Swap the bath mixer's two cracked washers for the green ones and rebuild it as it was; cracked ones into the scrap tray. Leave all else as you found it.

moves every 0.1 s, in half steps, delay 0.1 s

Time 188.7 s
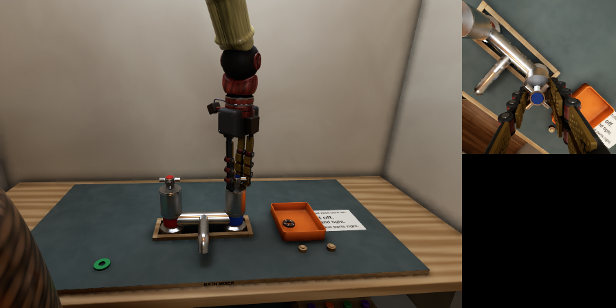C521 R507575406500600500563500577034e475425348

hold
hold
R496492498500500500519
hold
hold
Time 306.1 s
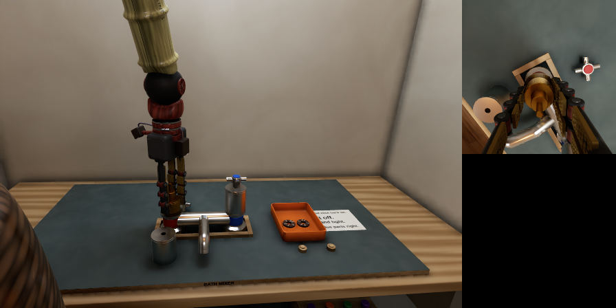C521 R467589402500600500543500590042e454427353

R498498497500620500500
R498498497501620502500
R498498497501614502511
R498496497500576500500
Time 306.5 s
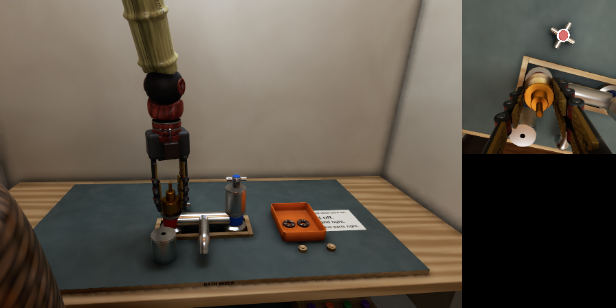C521 R467589402500600500596500528042e454427353

hold
hold
hold
R502496499501500502500
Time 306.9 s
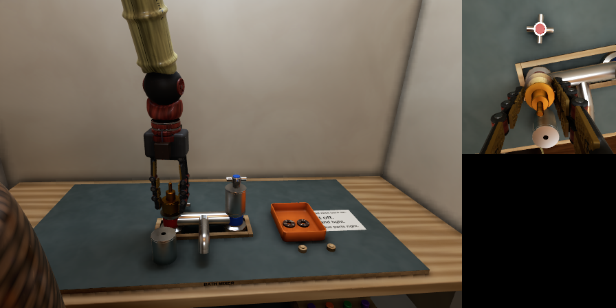C521 R466589402500600500600500495051e454427353

hold
R502498499
hold
hold
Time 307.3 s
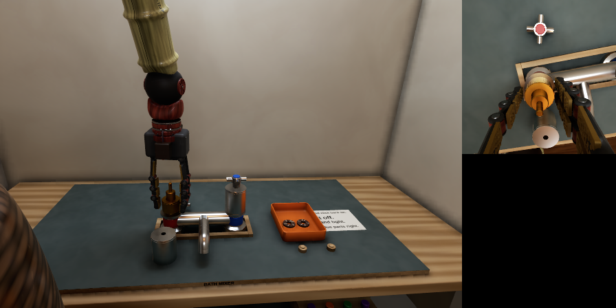C521 R467589402499600500600501495053e454427353

hold
R501496497500454500500
R501496497501408497500
R502496499501380497500
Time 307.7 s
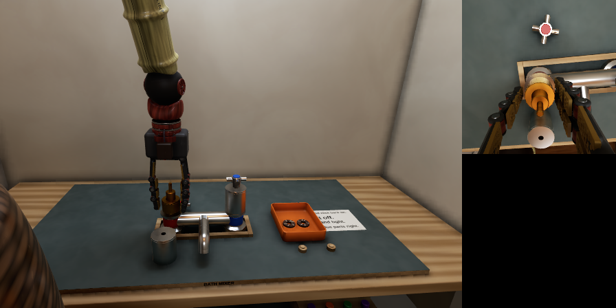C521 R467589402499600500599501514053e454427353

R499498498500378500500
R499498498500380500500
R501498497500380500500
R501496497500380500500
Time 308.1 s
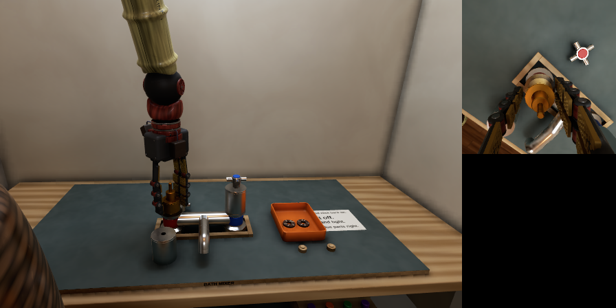C521 R466589402500600500556500583053e454427353

R501496497500380500500
R501496497502380499500
R501496497502378499500
R501496497500378500500
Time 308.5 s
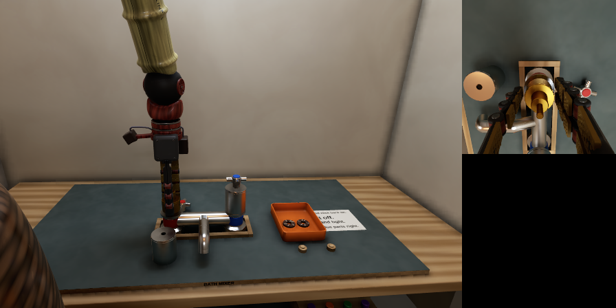C521 R467589402500600500476500597053e454427353

R502498499499380498500
R502498499499380498500
R501498497500380500500
R499496498500380500500
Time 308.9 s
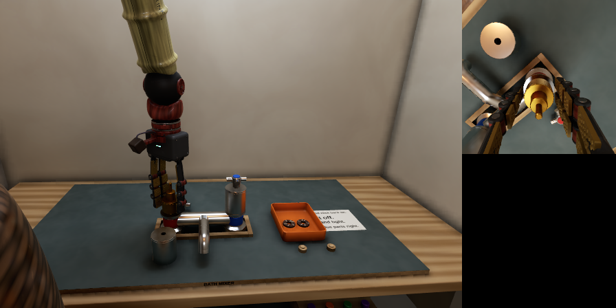C521 R467589402500600500412500547053e454427353

R501496497502380499500
R501496497502378499500
R501496497500378500500
R499496498500380500500
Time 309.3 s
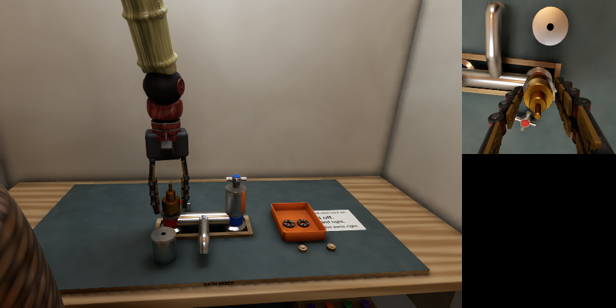C521 R467589402500600500406500465053e454427353

R500498500500380500500
R501498497502380499500
R501498497502380499500
R501496497502380499500
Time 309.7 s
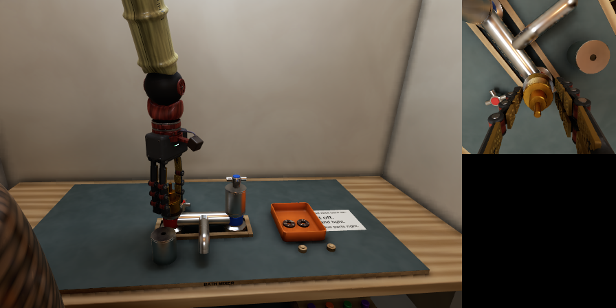C521 R467589402500600500463500407053e454427353

R502496499499378498500
R500496500499378498500
R499496498502380499500
R499496498502380499500
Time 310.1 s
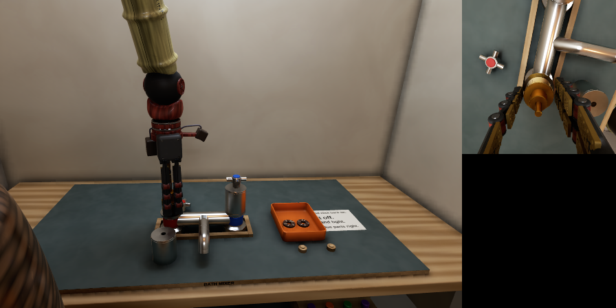C521 R467589402500600499544499410053e454427353

R501496497500388500500
R501496497500426500500
R501498497500470500500
hold
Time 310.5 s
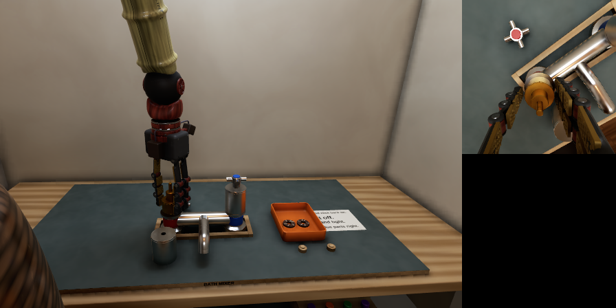C521 R467589402500600500589500454053e454427353

R501496497500500500460
R502496499500500500460
R502496499500500500460
hold
R499496498500500500460
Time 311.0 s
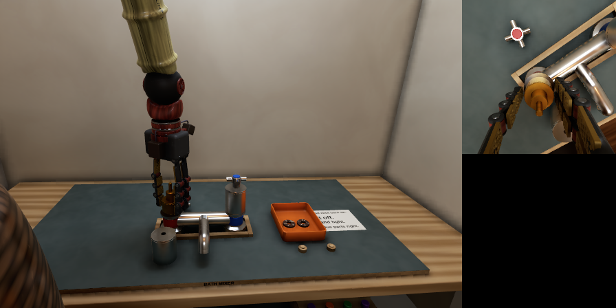C521 R467589402500600500589500455050e454427353

R499496498500500500460
R499498498501500502490
R501498497501500502490
R501496497500500500490
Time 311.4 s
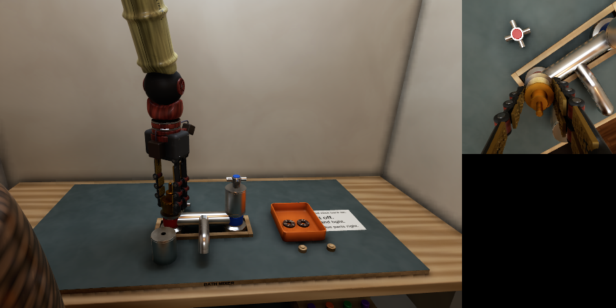C521 R467589402500600500589500455042e454427353

hold
R499496498500508500500
R499498498500546500500
R499498498500590500500
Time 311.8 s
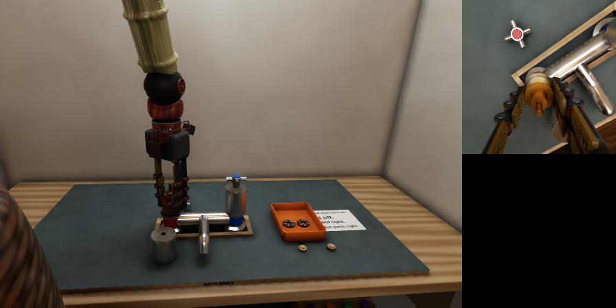C521 R467589402500600500588500453041e454427353

R501498497500616500500
R501498497500620500500
R499498496500620500500
R499498496501620502500
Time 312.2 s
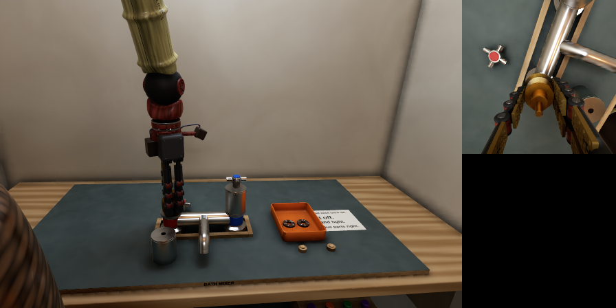C521 R467589402500600500528500404041e454427353

R499498496501622502500
R499498496501622502500
R499498496501622502500
R499498496501620502500
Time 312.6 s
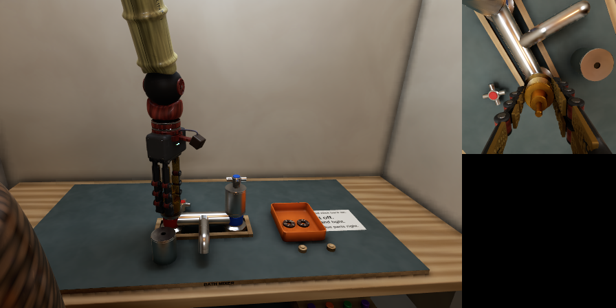C521 R467589402500600500456500410041e454427353

R498498494501620502500
R498498494501620502500
R498498494501622502500
R498498494498622501500
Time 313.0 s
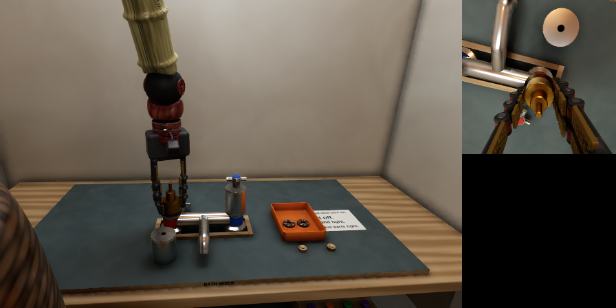C521 R467589402500600500404500472041e454427353

R497498495499622503500
R497498495499620503500
R497498495499620503500
R497498495499620503500
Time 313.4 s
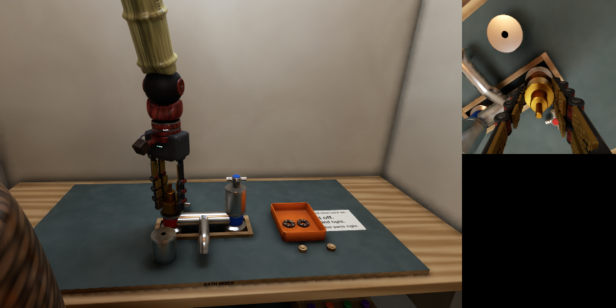C521 R467589402501600500421501561041e454427353

R497498495502622503500
R497498495502622503500
R498498497502620503500
R498498497501620502500
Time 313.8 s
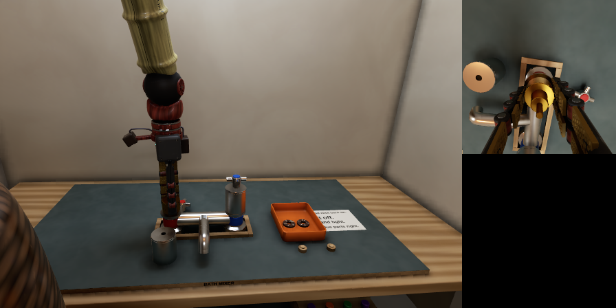C521 R467589402501600500483500598041e454427353

R498498497501620502500
R496498498501622502500
R498498497501622502500
R498498497501622502500
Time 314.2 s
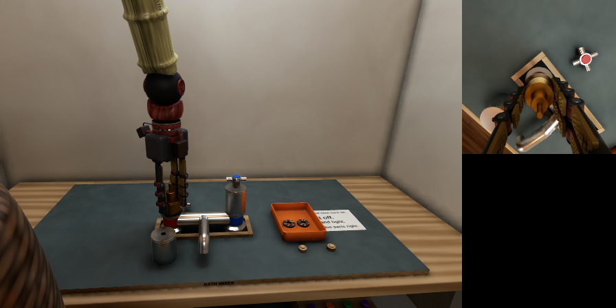C521 R467589402500600499561500579041e454428353

R498498497501620502500
R499498498501612502512
R499496498501574502500
R499496498500532500500
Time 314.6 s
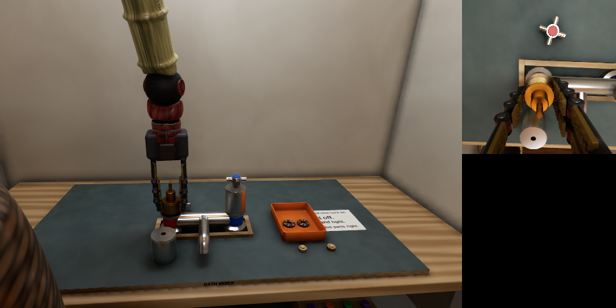C521 R467589402500600500600500509041e454427353

hold
hold
R501498497
hold
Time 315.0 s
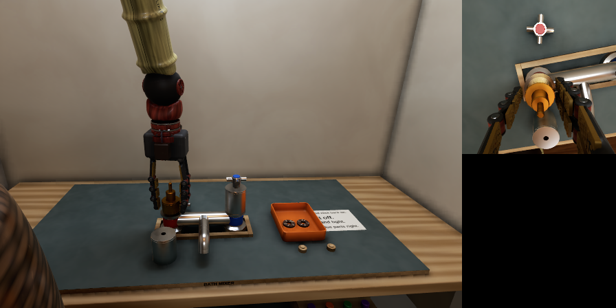C521 R466589402500600500600500495054e454427354

hold
hold
R501496497500456500500
R501496497500414500500
R499496498500390500500
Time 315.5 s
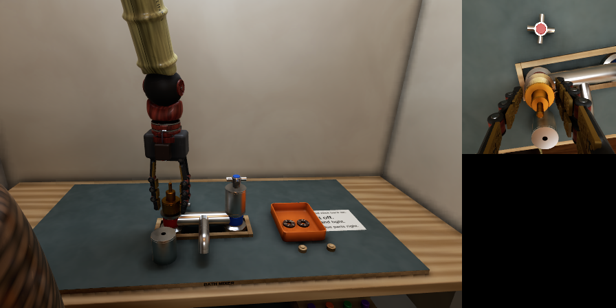C521 R467589402500600500600500504054e454428354

R499496498500388500500
R499496498500386500500
R501496497500388500500
R501498497502388499500
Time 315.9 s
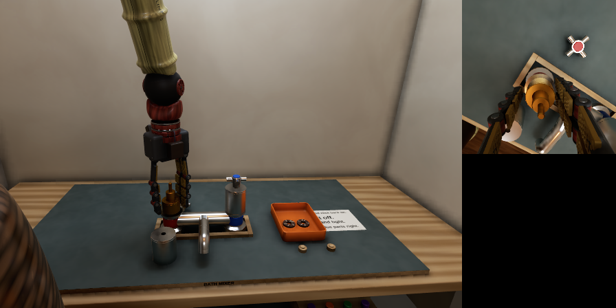C521 R466589402500600500569500573054e454427354

R501498497502388499500
R501496497500388500500
R502496499500388500500
R502496499500388500500
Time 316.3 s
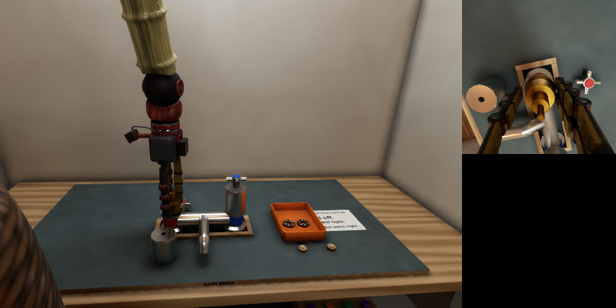C521 R466589402500600500498500600054e454427353

R501498497500394500500
R501496497500430500500
hold
hold
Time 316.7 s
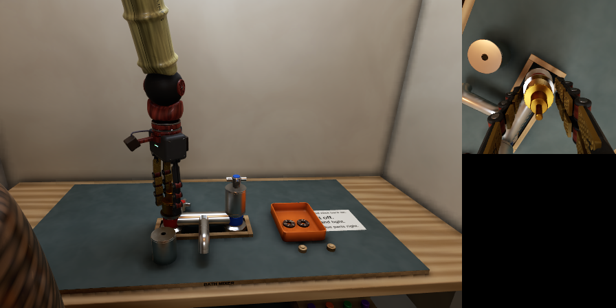C521 R466589402499600500435500576054e454427353

R499498498500500500460
R499498498500500500460
R501498497500500500460
R501496497
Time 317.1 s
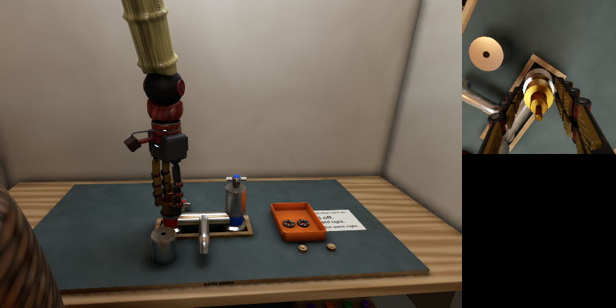C521 R466589402499600500434500575051e454428353

R501496497500500500460
R500496500502500499460
R500496500502500499490
R500496500500500500490
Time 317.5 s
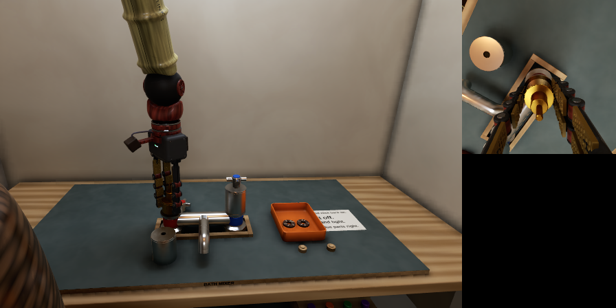C521 R466589402500600500434500575042e454427353

R500496500500500500490
hold
R499496498500508500500
R501496497500544500500
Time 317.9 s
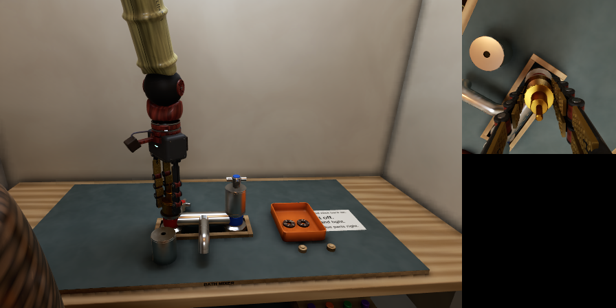C521 R466589402500600500434500575042e454428353

R501496497500586500500
R501496497501610502500
R501496497501614502500
R501496497501614502500
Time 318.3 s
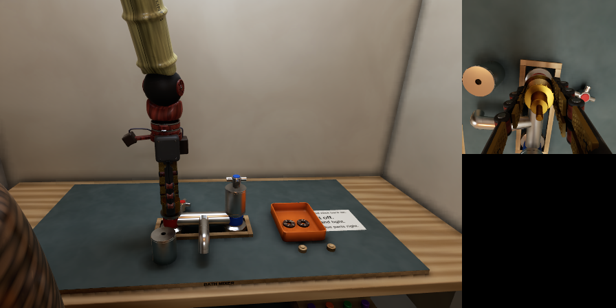C521 R466589402500600500486500599042e454427353

R501496497500614500500
R499496496500616500500
R501496494500614500500
R501496494501608502500
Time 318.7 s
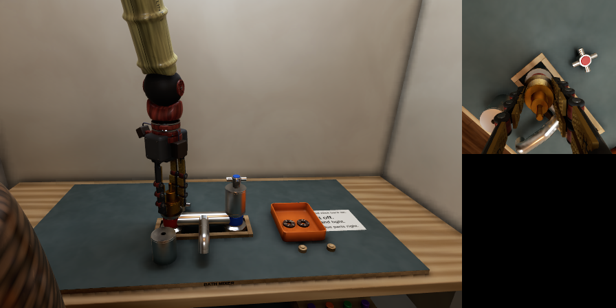C521 R466589402500600500561500579042e454428354

R500496493501600502500
R500496493498590501500
R498496494498580501500
R498496494498566501500
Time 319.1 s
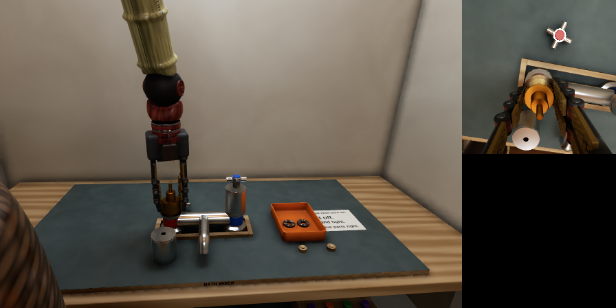C521 R467589402500600501597499525042e454427353

R498496494498552501500
R497496492498532501500
hold
hold
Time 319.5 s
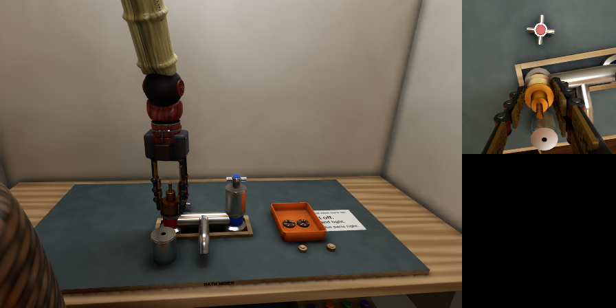C521 R467589402501600500600499496042e454427353

hold
R498496497499500503513
hold
hold
hold
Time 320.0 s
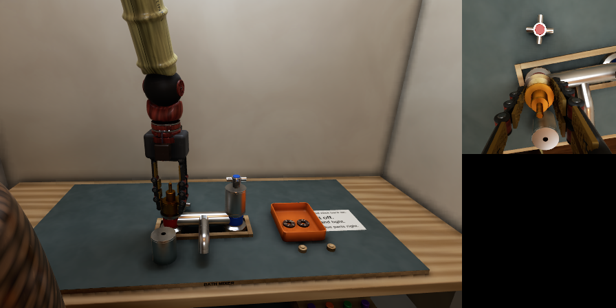C521 R467589402500600500600500495041e454427353

hold
R501496497500500500500
hold
hold
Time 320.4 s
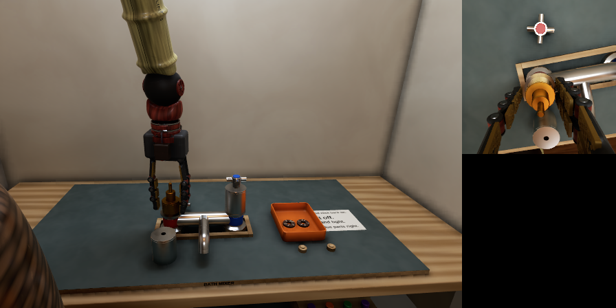C521 R466589402500600500600500495055e454427353

hold
hold
R502498499500456500500
R502498499500412500500
R502496499500386500500
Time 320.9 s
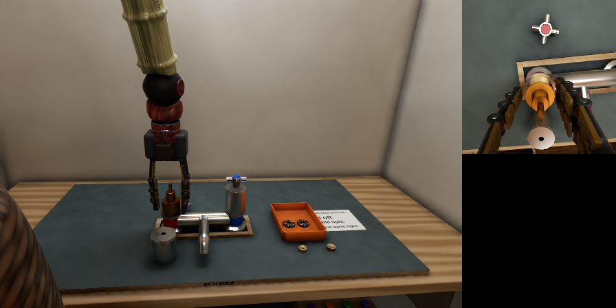C521 R467589402500600500597500523055e454428354

R499496498500384500500
R499496498502384499500
R501498497502392499500
R501498497500430500500
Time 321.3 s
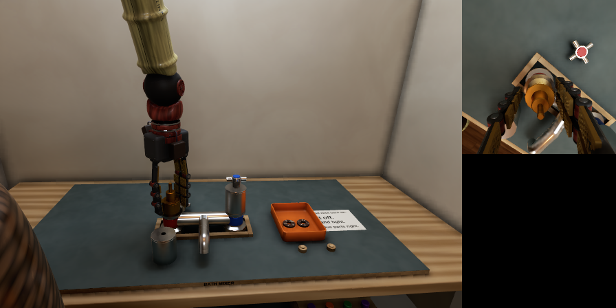C521 R466589402500600500559500580055e454428353

R501496497500470500500
hold
R501496497500500500460
R501498497500502500460
R501498497500500500460
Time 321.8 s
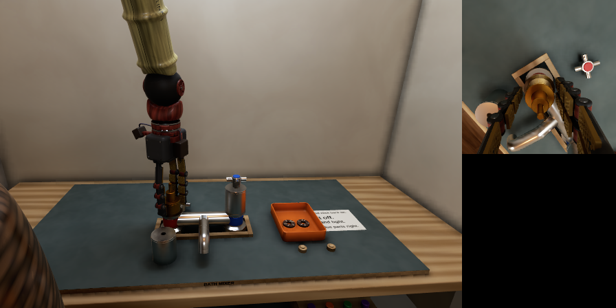C521 R466589402500600500540500592055e454427353

R501498497500500500500
hold
R501496497500500500460
R499496498500500500460
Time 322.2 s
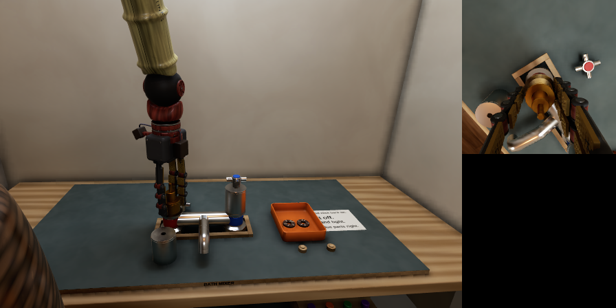C521 R467589402500600500540500591044e454428353

R499496496500500500490
R499496496500500500490
R499496496500500500490
R499496496500504500500
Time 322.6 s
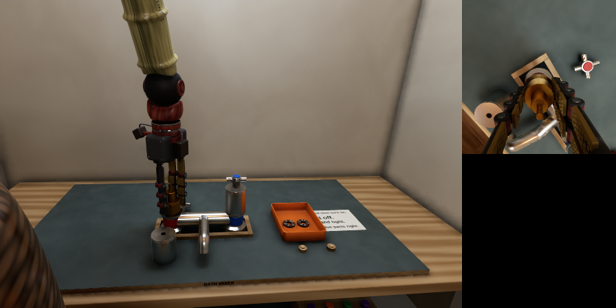C521 R467589402500600500540500592042e454428353

R499496496500526500500
R499496496498550501500
R498496497498568501500
R498496497499574503500
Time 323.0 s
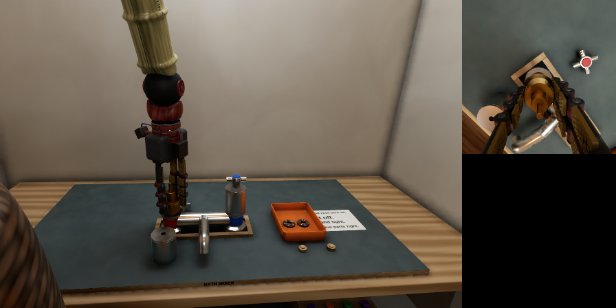C521 R467589402500600500552500586042e454427353

R499498498503584501500
R499498496501592502500
R501498494500592500500
R498498494498584501500
